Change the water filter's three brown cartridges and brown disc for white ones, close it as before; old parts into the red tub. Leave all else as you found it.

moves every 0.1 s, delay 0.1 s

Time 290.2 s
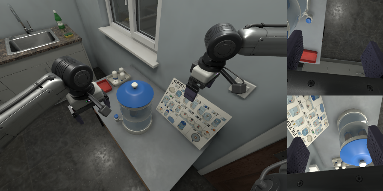C549 R551582332500600500423500436094e629531308 L456596319500600500423500436094e416559248 E460549

hold
R500498500 L500498500
R500494500e500495500 L500494500e500495500
R500489500e500489500 L500489500e500489500
R500484500e500483500 L500484500e500483500
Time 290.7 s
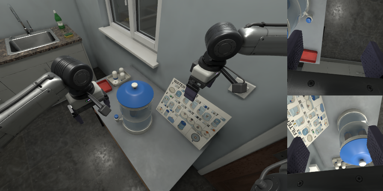C549 R549581325500600500423500436094e627531301 L454595311500600500423500436094e415559241 E460549

R500480500e500480500 L500480500e500480500
R500475500e500477499 L500475500e500477500
R500474501e500477499 L500474500e501476500
R500477500e500478500 L500477500e500478500
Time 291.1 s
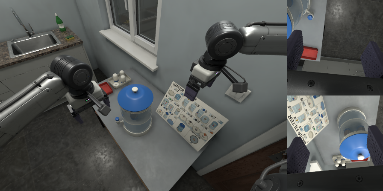C549 R551580328500600500423500436094e629532304 L456594314500600500423500436094e417559243 E460549

R500479500e500478500 L500478500e500479500
R500479500e500478500 L500478500e500478500
R500480500e500479500 L500480500e500479500
R500479500e500479500 L500480500e500480500
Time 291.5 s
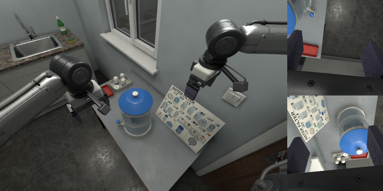C549 R547580328500600500423500436094e625531304 L453594314500600500423500436094e414559243 E460549

R500479500e500479500 L500479500e500479500
R500479500e500479500 L500479500e500479500
R500480500e500480500 L500480500e500480500
R500481500e500481500 L500481500e500480500
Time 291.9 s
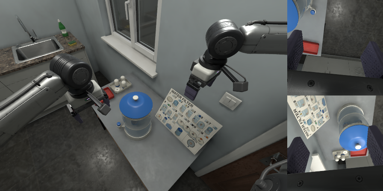C550 R551582329500600500423500437094e629534304 L456596315500600500423500437094e416562245 E460549

R500482500e500481500 L500482500e500481500
R500481500e500481500 L500481500e500481500
R500480500e500481500 L500481500e500481500
R500481500e500481500 L500481500e500481500
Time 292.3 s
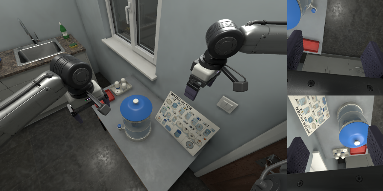C549 R550582327500600500423500436094e628534303 L456596313500600500423500436094e417561242 E460549

R500481500e500481500 L500481500e500481500
R500481500e500481500 L500481500e500481500
R500481500e500481500 L500481500e500481500
R500482500e500481500 L500482500e500482500
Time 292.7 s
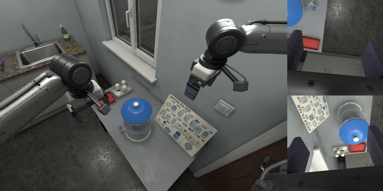C550 R549583327500600500423500436094e627535302 L454597313500600500423500436094e415562242 E460549

R500484500e500482501 L500484500e500483500
R500489500e500486502 L500489500e499486500
Re500493502
hold
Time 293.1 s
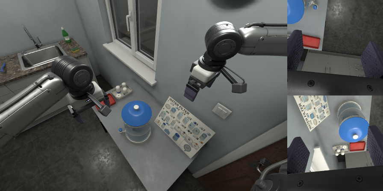C550 R551583328500600500423500436094e629533303 L456597314500600500423500436094e416561243 E460549

hold
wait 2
L500499500
R499500500500500501500
R498503502499500503500
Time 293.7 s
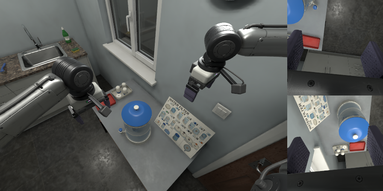C550 R551584328500600500423500436094e629533303 L456598314500600500423500436094e416561243 E460549

R497509505497500505500
R495515509495501508500
R493520511493501511500
R491525513492502514500e507536509
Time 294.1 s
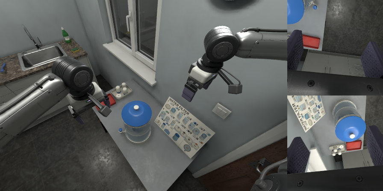C550 R549587330493600496423492437094e630539305 L456598314500600500423500436094e416561243 E460549

R488531514492502516500e507543509
R486535515492502517500e505549509
R484540514491503518500
R481543513490504518500
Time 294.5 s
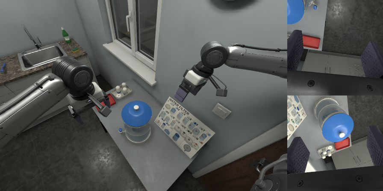C550 R544600336470594484426466441094e633557309 L456598314500600500423500436094e416561243 E460549

R478547511491504518500e496561505
R477548507491504517500e495549501
R477547505492505516500
R475546501493505515500
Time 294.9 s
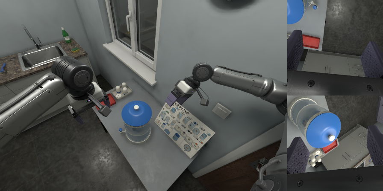C550 R536620340445580474436440452094e632583311 L456598314500600500423500436094e416561243 E460549

R476543497494504512500e488547495
R478538496494503510500e488539495
R480531495495503508500e489532495
R484525495497503506500e491525495
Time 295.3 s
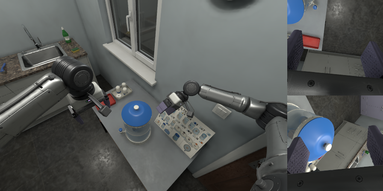C550 R525639340430564470446424463094e626604310 L456598314500600500423500436094e416561243 E460549

R489517496498502504500e493518496
R494510498498501503500e496510497
R497504499
hold
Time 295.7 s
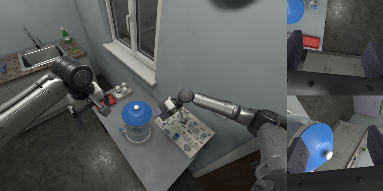C550 R520647338424558469451419468094e623612308 L456597314500600500423500436094e416561243 E460549

hold
hold
R493504493500501501500 L495507495500500500468
R484510485499501502500 L489516490
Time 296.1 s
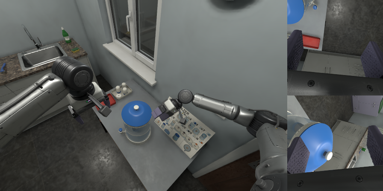C550 R520647338424558470451419468094e623612308 L456598314500600500423500436094e416561243 E460549

R474519475497501504500 L481527483
R468523471497502505500 L476533478
R464525466496502505500 L473537475
R463525466496502505500 L473538474
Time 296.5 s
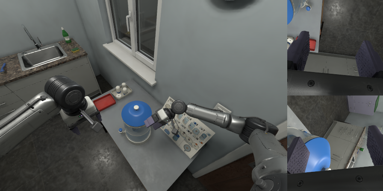C550 R508655327420552469455415472094e618621305 L447610306500600500423500436071e408567237 E460549

R463525467496502506500 L473538475
R463526467496502506500 L473539475e479517471
R463526466496502506500 L473538474
R464525467497502505500 L473537475
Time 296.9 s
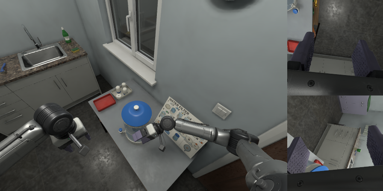C550 R492667312415543469462410479094e608636299 L435627295500600500423500436062e398576225 E460549

R467524469497502505500 L473538475
R470521471497502505500 L473538475
R473520474497502504500 L473538475
R474519476497502504500 L473538474
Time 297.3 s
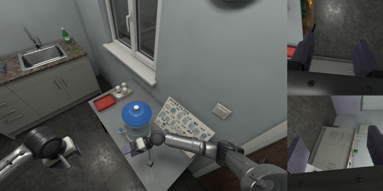C550 R477676299411535469469406484094e597648290 L424643284500600500423500436062e392584212 E460549

R471521473497502505500 L473537475e491512472
R467524469497502505500 L474535477
R464525467496502505500 L479528481
R466524469496502505500 L486520486
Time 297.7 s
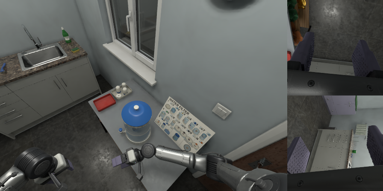C550 R464686287408527470475404489094e585657279 L412659274500600500423500436062e388591200 E460549

R472520475497502505500 L493510494
R481514482498501503500 L498503498
R491508491
R498503497500500500500
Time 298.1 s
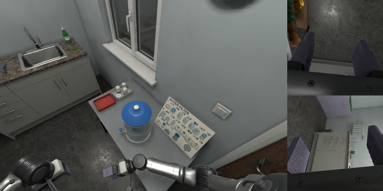C550 R453693277406520471481402494094e572663267 L410663271500600500423500436062e387593196 E460549

R500500500
hold
E501500
E513503
E535507
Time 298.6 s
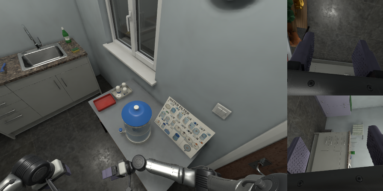C550 R453694277406520471481402494094e572663266 L410662271500600500423500436062e387593196 E460549

E564513
E594518
E621523
E642528
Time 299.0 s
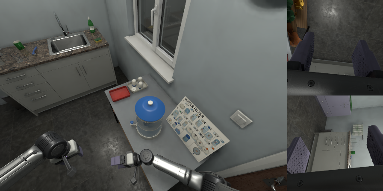C551 R459690284403520487480402497094e575660253 L416659286500600500413500450062e381589216 E473552

E657531
E666533
E667532
E659531
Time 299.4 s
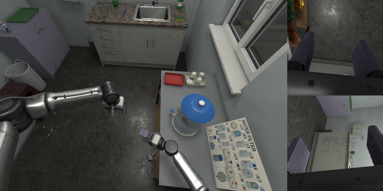C558 R496688304413520544482402509094e575658214 L462657330500600500400500508062e393587291 E510559

E644528
E623524
E596519
E565513
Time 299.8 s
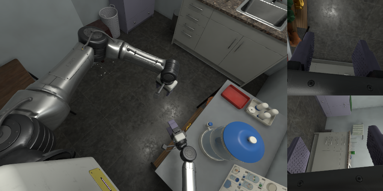C565 R540683289460520590492402518094e543652170 L530652331500600500428500569062e452582345 E547566

hold
hold
hold
hold
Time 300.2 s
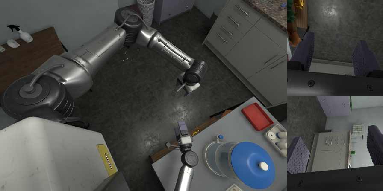C568 R556690282485520597497402520094e528659166 L557658325500600500449500586062e487589359 E560569

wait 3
B500500501
B502500505
B505500511
B508500518
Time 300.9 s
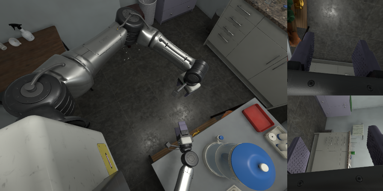C568 R557690281486520597497402520094e528659166 L558658325500600500449500586062e487589359 E560569

B510500525
B513499531
B516499537
B519499542
